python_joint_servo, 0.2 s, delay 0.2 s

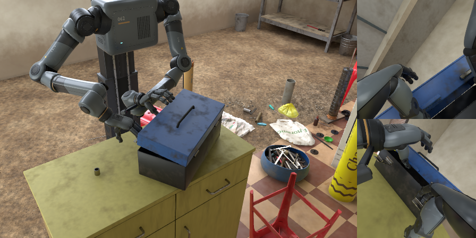R joints -9 48 -9 120 66 -51 -28, 489 -247 99, 14 15 -98, 67 71 21, 74, tips 17 3 123, 28 95 124, 6 91 125, -17 91 121. L joints 34 3 -83 70 -71 -102 104, 509 -87 197, 90 29 -31, -31 -7 -95, 84, tips 17 6 123, 28 -94 124, 6 -95 125, -17 -95 121. Torso joints 792. Camera 1427 -703 884, -67 50 -55, 59 81 2
right.servo_j([-0.151, 0.839, -0.158, 2.086, 1.158, -0.888, -0.493])
right.gripper.move(0.074)
right.move_thumb(0.017, 0.003, 0.123)
right.move_index(0.028, 0.095, 0.124)
right.move_middle(0.006, 0.091, 0.125)
right.move_ring(-0.017, 0.091, 0.121)
left.servo_j([0.600, 0.060, -1.445, 1.218, -1.235, -1.782, 1.815])
left.gripper.move(0.084)
left.move_thumb(0.017, 0.006, 0.123)
left.move_index(0.028, -0.094, 0.124)
left.move_middle(0.006, -0.095, 0.125)
left.move_ring(-0.017, -0.095, 0.121)
torso.move(0.792)

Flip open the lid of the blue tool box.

right.servo_j([-0.183, 0.880, -0.074, 2.082, 1.102, -0.932, -0.339])
right.gripper.move(0.050)
right.move_thumb(0.017, 0.018, 0.123)
right.move_index(0.027, 0.084, 0.125)
right.move_middle(0.006, 0.083, 0.124)
right.move_ring(-0.016, 0.082, 0.121)
left.servo_j([0.667, 0.162, -1.296, 1.492, -1.072, -1.694, 1.605])
left.gripper.move(0.075)
left.move_thumb(0.016, -0.003, 0.124)
